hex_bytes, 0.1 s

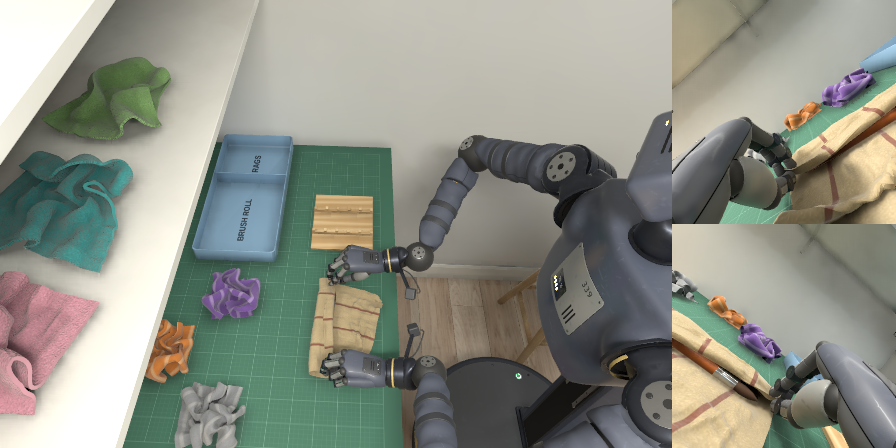R -3 1034 653, -67 74 -2, -74 -67 -2, 0, tips 15 38 125, 23 51 126, 6 52 126, -10 41 61, -21 40 55. L -11 1036 417, -66 74 7, 74 67 -9, 0, tips 16 -42 122, 23 -56 124, 6 -54 123, -10 -42 59, -22 -41 53. Base. Camera 1840, 0 78 63, 100 0 0

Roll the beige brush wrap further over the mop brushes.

7FE8117FC800800800ECB80B7918057F283A7EE7FE8748018008008008008008007FF7F57FF800800800E1D7F583A80A8017D88028007E28098008008007F47F3801800800800
